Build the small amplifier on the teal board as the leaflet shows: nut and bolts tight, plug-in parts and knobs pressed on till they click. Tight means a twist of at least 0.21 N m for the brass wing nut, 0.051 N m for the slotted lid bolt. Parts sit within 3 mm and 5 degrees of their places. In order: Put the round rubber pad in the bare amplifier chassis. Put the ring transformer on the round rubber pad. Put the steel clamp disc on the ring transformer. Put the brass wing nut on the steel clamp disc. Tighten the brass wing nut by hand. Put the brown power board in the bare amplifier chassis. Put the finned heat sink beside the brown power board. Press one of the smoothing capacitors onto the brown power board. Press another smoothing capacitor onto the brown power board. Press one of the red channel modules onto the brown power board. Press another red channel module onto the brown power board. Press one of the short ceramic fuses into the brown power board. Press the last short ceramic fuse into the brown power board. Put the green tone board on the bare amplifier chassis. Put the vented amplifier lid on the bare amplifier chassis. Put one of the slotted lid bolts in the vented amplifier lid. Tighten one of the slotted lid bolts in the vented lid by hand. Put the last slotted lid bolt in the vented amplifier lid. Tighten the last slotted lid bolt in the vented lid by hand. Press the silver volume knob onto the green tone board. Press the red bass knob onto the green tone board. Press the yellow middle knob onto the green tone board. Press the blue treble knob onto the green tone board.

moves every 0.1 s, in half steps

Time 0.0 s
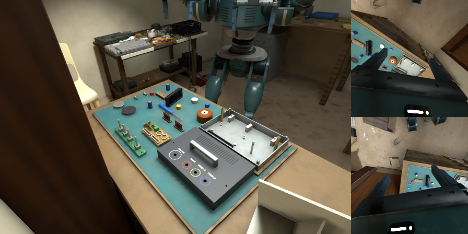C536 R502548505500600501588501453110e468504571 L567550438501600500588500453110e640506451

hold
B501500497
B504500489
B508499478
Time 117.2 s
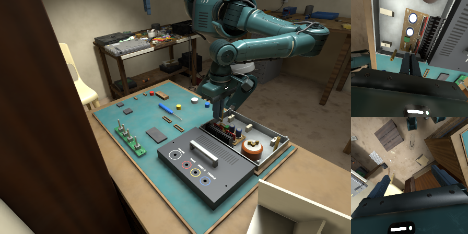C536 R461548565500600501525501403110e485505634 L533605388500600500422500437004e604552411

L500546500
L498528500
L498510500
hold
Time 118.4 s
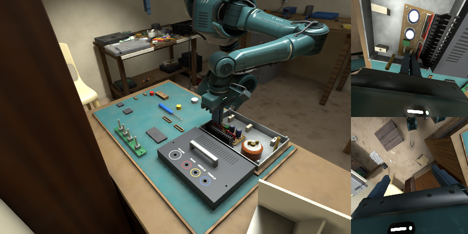C536 R461548565500600501525501403110e485505634 L533614388501600500422501438004e603551411

L500504500
hold
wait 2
L500502500500500500510
L500502500500500500505
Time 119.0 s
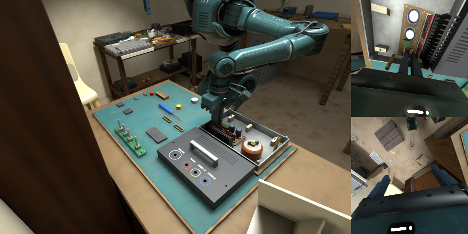C536 R461548565500600501525501403110e485505634 L533614388501600501422501438008e603551411

L500500500
L500492500
L500486500
L500488500
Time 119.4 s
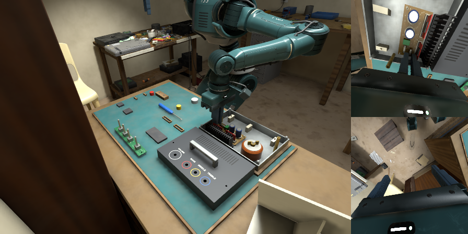C536 R461548565500600501525501403110e485505634 L533612388501600501422501438008e603551411

hold
hold
L500500500500500500492
hold
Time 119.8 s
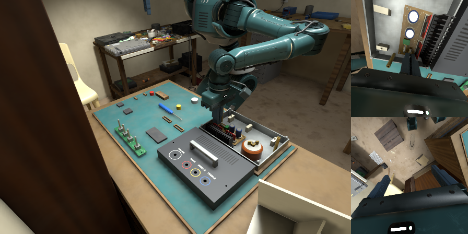C536 R461548565500600501525501403110e485505634 L533612388501600501422501438003e603551411

hold
hold
L502502500
L504504496
L508506490
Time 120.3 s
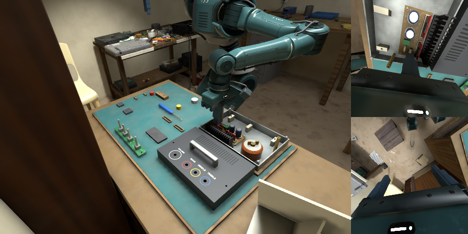C536 R461548565500600501525501403110e485505634 L533612388501600501422501438000e604551411

L506508492e502506502
L502512496e498506500
L500514500e498506500
L500518500e496498498
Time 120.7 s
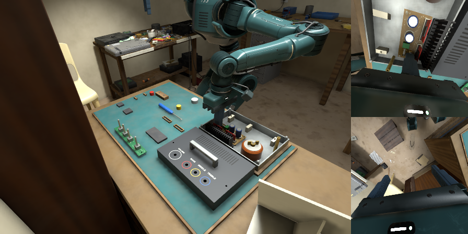C536 R461548565500600501525500403110e485505634 L534613387501600500422501438000e604552411

Le500500500
L500518500
hold
hold
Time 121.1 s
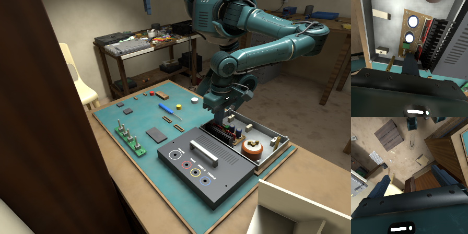C536 R461548566500600501525500403110e485505634 L534613387500600500422500438000e604552411

L500516498
L502514496
hold
hold
hold
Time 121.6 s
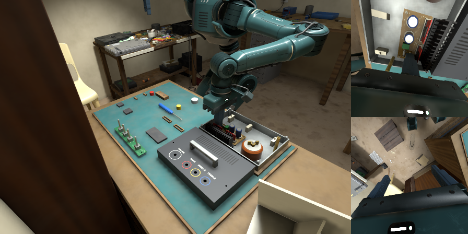C536 R461548565500600501525500403110e485505634 L534614386501600501422501438000e604552411

hold
hold
L502512498
L502514498
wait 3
L502492498
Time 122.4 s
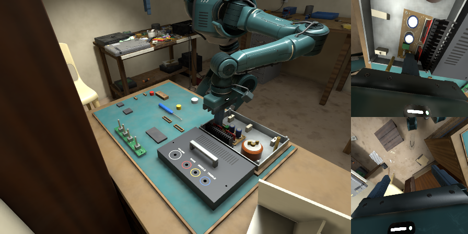C536 R461548565500600501525500403110e485505634 L534614386500600500422501438000e604552411

L502470496
L496446490
L492440484500500500510
L491458478500500502509
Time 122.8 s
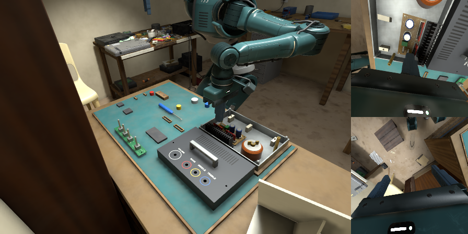C536 R461548565500600501525501403110e485505634 L533605384501600501422501438003e603551411

L491484476498500502500e490504494
L494498484
hold
hold
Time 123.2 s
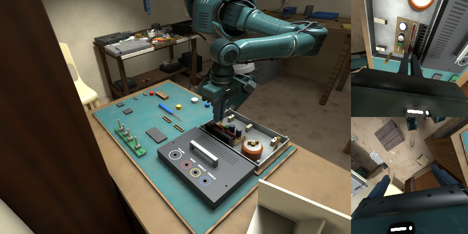C536 R461548565500600501525501403110e485505634 L532603381500600500422500438008e602551410

hold
hold
L500508500
L500516500
L500520500
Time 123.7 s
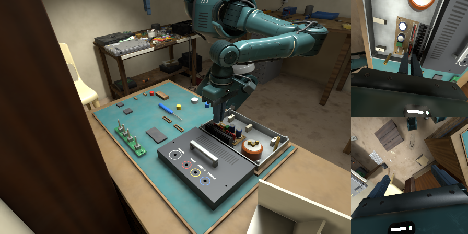C536 R461548565500600501525501403110e485505634 L532604381500600500422500438008e602551410

L500522500
L500522500
L500520500
hold
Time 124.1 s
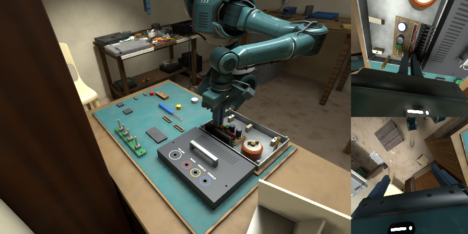C536 R461548565500600501525501403110e485505634 L532609381500600500422500438008e602551410

L500504500
hold
hold
L500500500500498500492
hold
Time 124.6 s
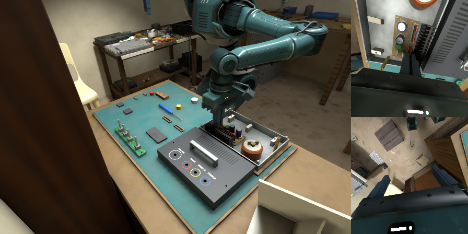C536 R461548565500600501525501403110e485505634 L532609381500600500422500437001e602551410

hold
hold
L500500500
hold
L502502502
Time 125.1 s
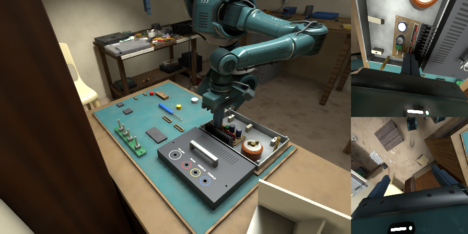C536 R461548565500600501525501403110e485505634 L532609381500600500422500437000e602551410

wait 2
L500504500
L500502500
hold
L500500500500500500510
L500500500500500500508
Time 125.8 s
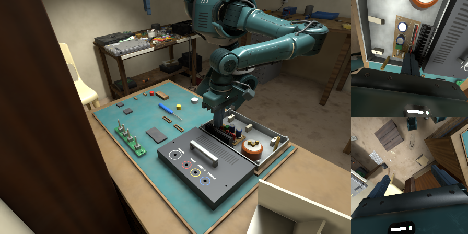C536 R461548565500600501525501403110e485505634 L532609381500600500422500437000e602551410

hold
hold
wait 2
L500476500
L494450500500500500520
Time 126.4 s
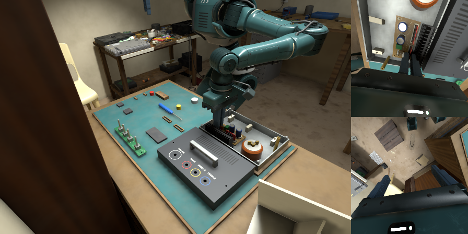C536 R461548565500600501525501403110e485505634 L532608381500600500422500437007e602551410

L470442497
L440452496
L410468493
L390484493
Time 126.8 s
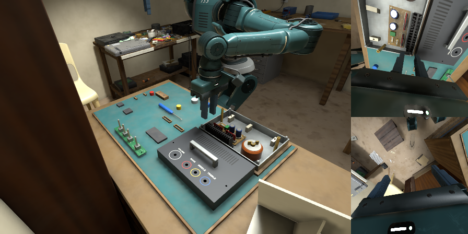C536 R461548565500600501525501403110e485505634 L521597380500600500422500437027e592547405

L384492492502502500500
L382494490
L382492490e386470484
L380494492e384466492
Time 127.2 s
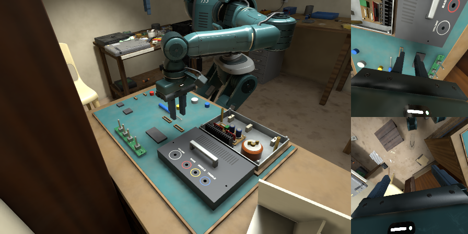C536 R461548565500600501525501403110e485505634 L497596379500600501422501438027e569541399

L382492490
L384494490
L386496490
L390498491
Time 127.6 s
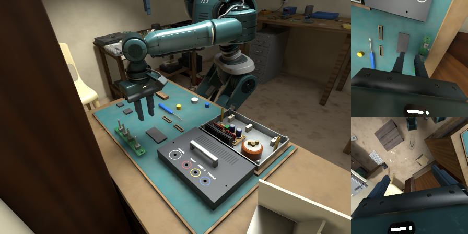C536 R461548565500600501525501403110e485505634 L475595378500600501422501438027e543536401

L412508493
L440520494
L470534493
L488540496
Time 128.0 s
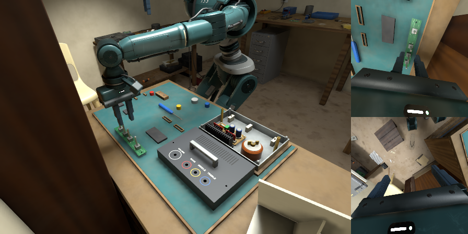C536 R460548565500600501525501403110e485505634 L458598376500600500422500438027e526538407

L498528498
hold
hold
hold
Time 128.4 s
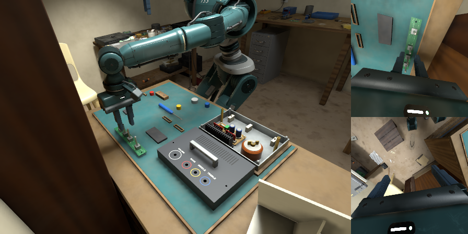C536 R461548565500600501525501403110e485505634 L458602376500600500422500438027e526540407

hold
L502516496
L504530494
L504538494
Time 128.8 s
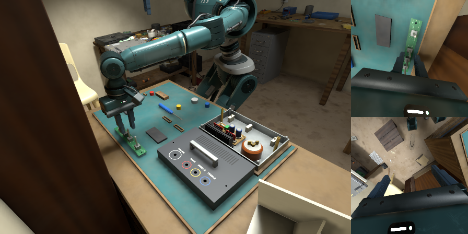C536 R461548565500600501525501403110e485505634 L458606375500600500422500438027e526541407

L502536496
L502532498
L502530500
L500528500
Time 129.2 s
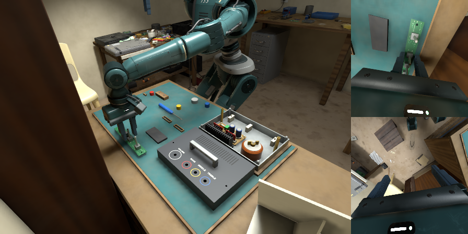C536 R461548565500600501525501403110e485505634 L459613375500600500422500438027e525544408

L500526500
L500516500
hold
hold
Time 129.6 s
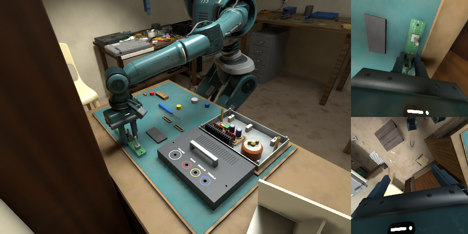C536 R461548565500600501525501403110e485505634 L459615375500600500422500438027e525546408

L500502500500498500480
hold
hold
hold
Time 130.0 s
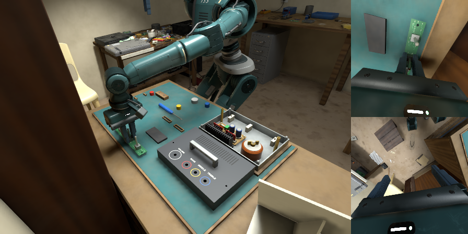C536 R461548565500600501525501403110e485505634 L459616375500600500422500437015e525546408

hold
hold
L500472500
L502446500
L520430503
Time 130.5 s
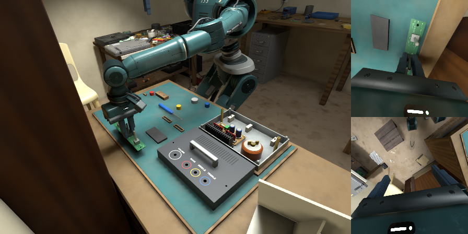C536 R460548565500600501525501403110e485505634 L459608375500600500422500437015e526543407

L548434503
L582450503
L608470505
L622480506
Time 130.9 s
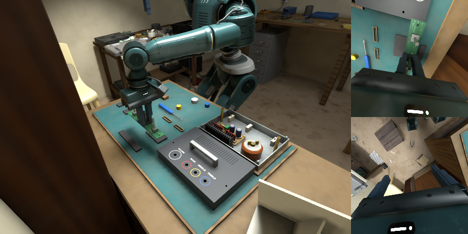C536 R461548565500600501525501403110e485505634 L477599376499600500422499437015e545539400

L624484508
L622484508
L624484506
L624484506500500498500
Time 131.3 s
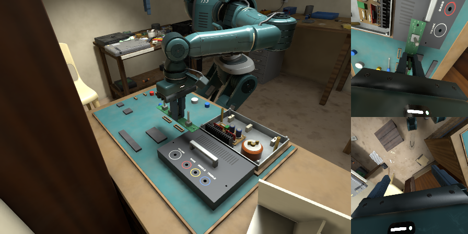C536 R461548565501600501525501403110e485505634 L500596377499600500422499437015e572542399

L624484506
L622484506e601536535
L624484506e599544543
L622486508
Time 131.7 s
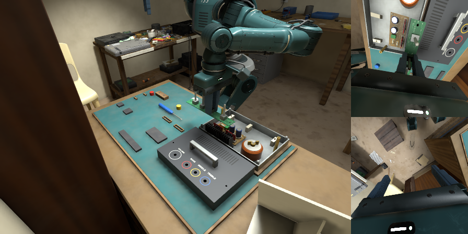C536 R461548565500600501525501403110e485505634 L529592378499600500422499437015e595549406

L624486508e592518557
L626486506e592484563
L620488506e588454567
L598502505e566456558
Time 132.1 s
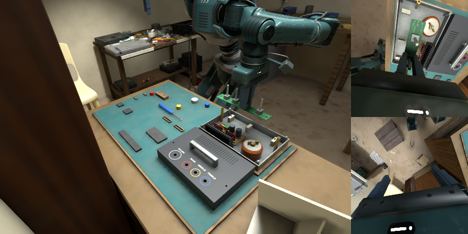C536 R461548565500600501525501403110e485505634 L554590380500600500422500437015e614548419

L568518504
L540536501
L520548501
L508552498
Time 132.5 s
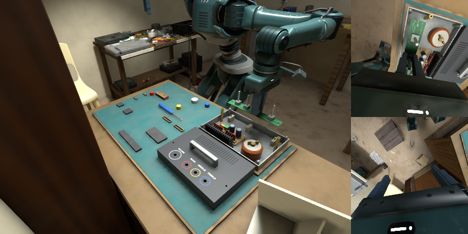C536 R461548565500600501525501403110e485505634 L562598380500600500422500437015e621546426

L502552500
L500550500e502510502
L498546500e500512500
L498528500
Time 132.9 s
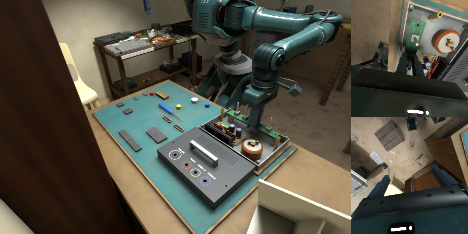C536 R461548565500600501525501403110e485505634 L562608380500600500422500437015e621547426

L500510500
hold
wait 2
L502502498
L502506496502502500500
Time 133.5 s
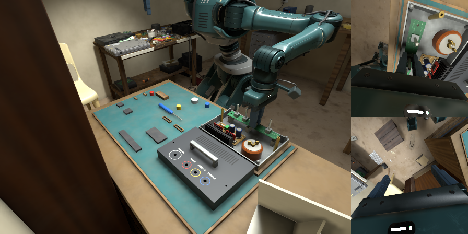C536 R461548565500600501525501403110e485505634 L562609380500600500422500437015e621547426

L502508498
L500510500
L500512500
L500512500
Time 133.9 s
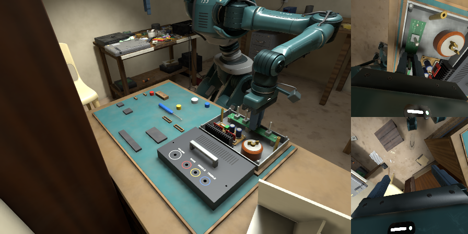C536 R461548565500600501525501403110e485505634 L562611379500600501422501438015e621547425

L500508500
hold
hold
L500502500500500500510
L500502500500500500507
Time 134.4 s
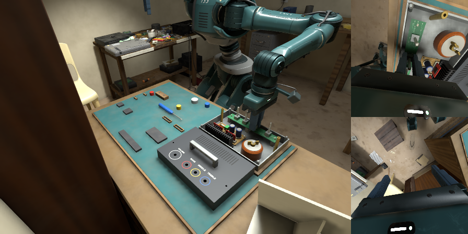C536 R461548565500600501525501403110e485505634 L562612379500600501422501438019e621547425

L500502500
hold
hold
hold
L500472500
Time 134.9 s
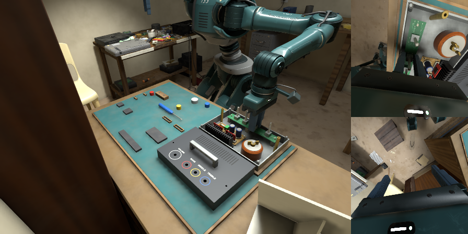C536 R461548565500600501525501403110e485505634 L562612379500600501422501438022e621547425

L500444500e504496504
L498424500e502498502
L492418496500500500512
L467432477
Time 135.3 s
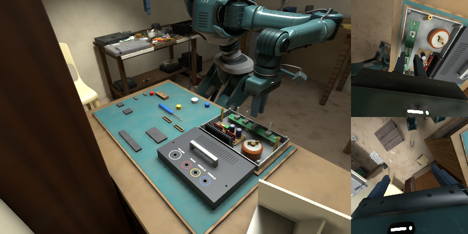C536 R461548565500600501525501403110e485505634 L561595379500600501422500438027e621546425

L439452458
L416478441
L402494431e408494427
L398504429e400500433
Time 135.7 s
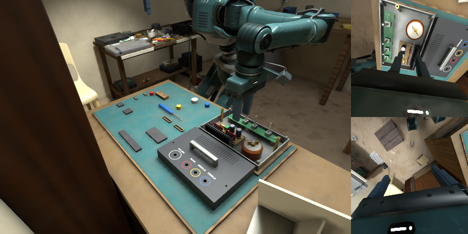C536 R461548565500600501525501403110e485505634 L543591366500600501422501438034e606543412

L396504429
L400506431
L402508431
L424516444496502500500
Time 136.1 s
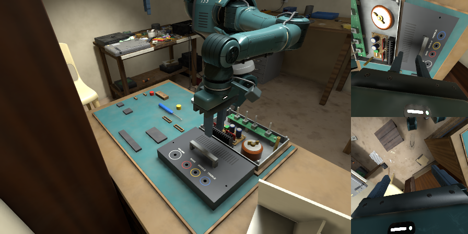C536 R461548565500600501525501403110e485505634 L524592354500600502422501438034e582543401

L445524460
L471536477
L488542490
L500530496
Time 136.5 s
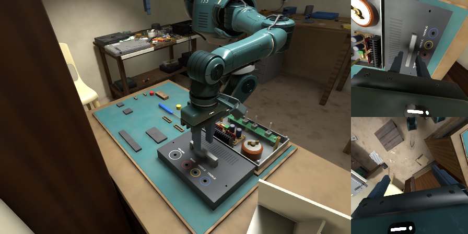C536 R461548565500600501525501403110e485505634 L517600348501600500421501438034e572543399

hold
hold
hold
hold
L500514498500498500500
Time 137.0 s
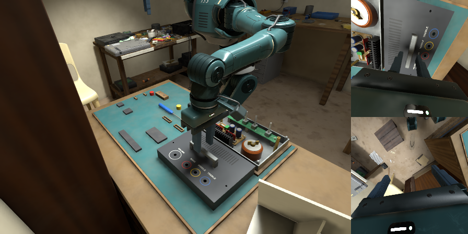C536 R461548565500600501525501403110e485505634 L517600348500600500421500438034e572543399

L500528496500496500500
L500534496500496500500
L500530498
L500516500
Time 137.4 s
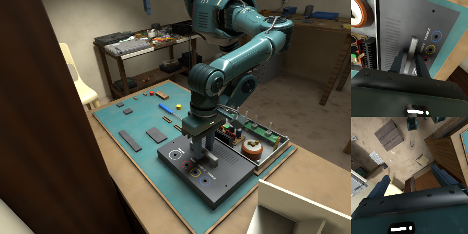C536 R461548565500600501525501403110e485505634 L517606347500600500423500437034e571544399

L500506502
hold
hold
L500500498500500500466
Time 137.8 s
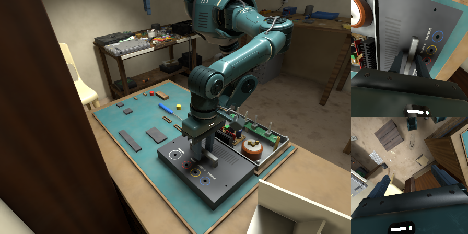C536 R461548565500600501525501403110e485505634 L517607348500600500423500437034e571544399

hold
hold
hold
hold
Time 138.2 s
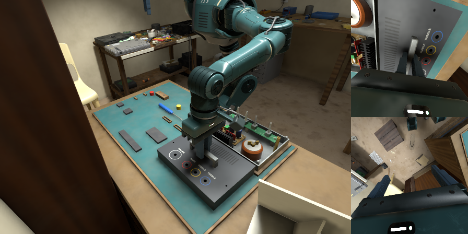C536 R461548565500600501525501403110e485505634 L517607347500600500423500437014e571544399

hold
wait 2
L500470500
L500438500
L502418502500502500500
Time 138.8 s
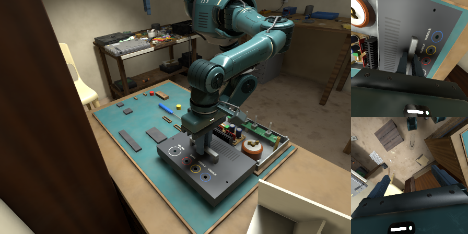C536 R460548565500600501525501403110e485505634 L517603347500600500423500437013e571544399

L504416504500508500500
L508432506500520500500
L512452510500534500500
L518468515500550500500
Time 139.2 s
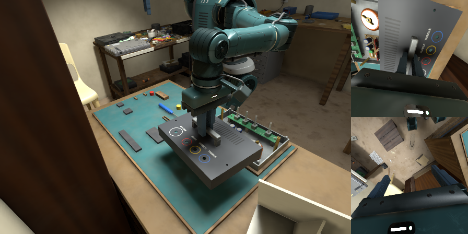C536 R460548565500600501525501403110e485505634 L518587349500600500415500448013e573542399

L523476519500562500500
L525484521500568500500
L525490521500568500500
L525494519500568500500
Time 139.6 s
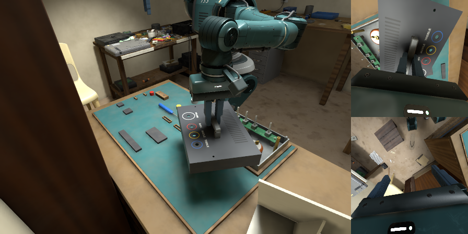C536 R461548565500600501525501403110e485505634 L523584353500600500400500494013e580542400

L525494519500568500500
Re500500502 L525494521500568500500e530508509
L525494521500568498500
L523494521500568500500
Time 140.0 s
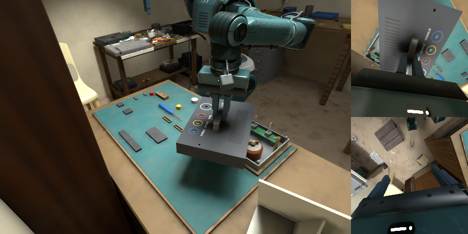C536 R461548565500600501525501403110e485505634 L528583356500600500407500537013e586543402

L525496521500568500500
L525494521500568500500
L525494519500568500500
L525494519498570500500
